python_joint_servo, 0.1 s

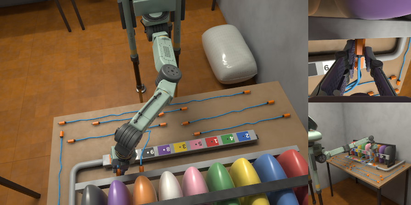R joints -4 94 66 44 -86 -94 -43, 897 -266 153, 8 -31 -95, 4 -95 31, 17. Torso joints 599. Base. Camera 1200 -120 1078, -53 4 -85, 16 99 -5
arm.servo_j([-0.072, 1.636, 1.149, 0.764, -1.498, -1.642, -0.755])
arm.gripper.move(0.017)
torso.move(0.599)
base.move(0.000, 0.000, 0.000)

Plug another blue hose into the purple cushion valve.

arm.servo_j([-0.053, 1.641, 1.150, 0.717, -1.487, -1.624, -0.728])
arm.gripper.move(0.000)
